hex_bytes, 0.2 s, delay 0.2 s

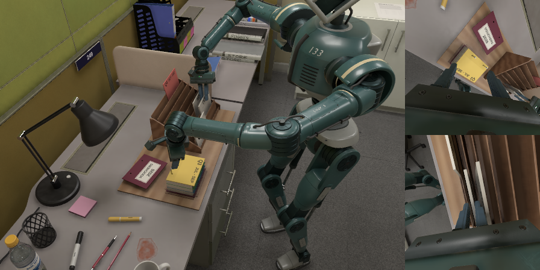R -8 921 1287, 6 93 -36, -94 17 29, 13. L -118 818 804, -16 94 30, -22 -33 92, 70. Base. Camera 1047, -1 67 74, 100 2 0

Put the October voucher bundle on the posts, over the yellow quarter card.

803804807800800800E178008008008008008005D1800800800
